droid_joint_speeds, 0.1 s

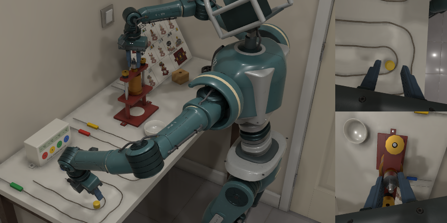R joints 104 14 -100 69 -75 89 -56, 544 -61 1101, 0 0 -100, 94 33 0, 27. L joints 95 87 -120 91 -69 69 -104, 344 470 914, -6 -33 -94, -99 17 0, 40. Torso joints 465. Base. Camera -448 1280 2021, 43 -70 -57, -85 -52 0

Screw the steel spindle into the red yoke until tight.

[0.12, -0.07, -0.31, -0.05, 0.23, -0.18, 1.90, 0.85, -0.03, -0.02, -0.02, -0.03, 0.02, -0.04, -0.02, 0.64, 0.011, 0.000, 0.000, 0.00]
